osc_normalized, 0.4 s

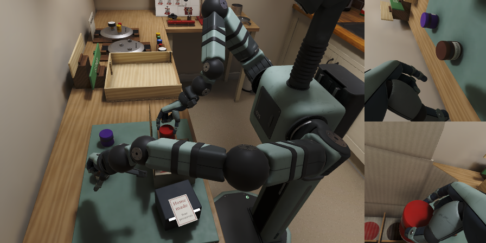R 461 -63 1014, 19 44 -88, 87 -48 -5, 31, tips 12 10 104, 12 70 105, 6 37 53, -8 36 47. L 699 112 1000, 49 16 -86, -28 96 1, 40, tips 13 -3 104, 13 -75 105, 5 -37 62, -9 -34 55. Base. Camera 534 580 1619, -15 -74 -66, -99 16 5

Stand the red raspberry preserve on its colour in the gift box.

[0.085, 0.495, -0.022, -0.008, -0.078, -0.357, 0.60, 0.000, 0.000, 0.000, 0.000, 0.000, 0.000, 0.000, 0.000, 0.000, 0.000, 0.000, 0.000, 0.022, -0.023, -0.008, -0.026, 0.018, -0.018, 0.00, 0.000, 0.000, 0.000, 0.000, 0.000, 0.000, 0.000, 0.000, 0.000, 0.000, 0.000, 0.000, 0.000, 0.000, 0.000]
